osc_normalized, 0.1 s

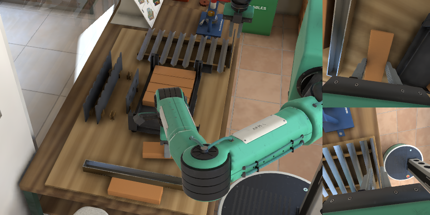R 372 -324 121, 0 0 -100, -100 -9 0, 20. L 474 262 53, -1 0 -100, 27 -96 0, 50. Base. Camera 252 1129 1121, 19 -68 -71, -96 -29 2

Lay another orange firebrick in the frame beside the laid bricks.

[0.000, 0.000, 0.000, 0.000, 0.000, 0.000, 0.64, 0.007, -0.023, 0.138, -0.007, -0.006, -0.007, 0.28, 0.000, 0.000, 0.000]
